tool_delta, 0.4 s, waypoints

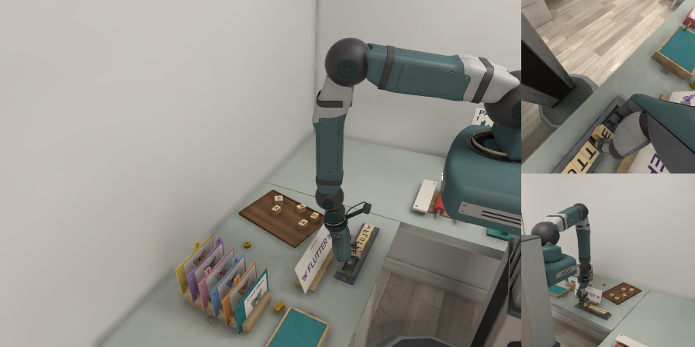R 232 805 783, 49 74 47, -26 64 -73, 7, tips 15 33 124, 16 63 125, 7 45 62. Camera 847, -3 54 84, 100 6 0

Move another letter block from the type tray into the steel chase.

R498501503497489508493t501509497i501490497m500500500
